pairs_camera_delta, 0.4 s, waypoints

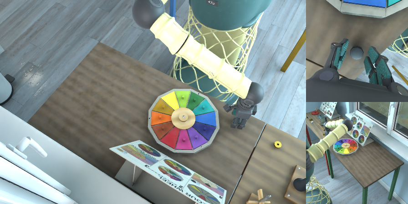R 377 77 1245, 4 47 88, 22 -87 45, 53. Camera 1977, -4 -48 -88

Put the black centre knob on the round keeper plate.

position x=+1 y=+2 z=+4 rotation rx=+0.0 ry=+0.1 rz=+0.0 grip=-40
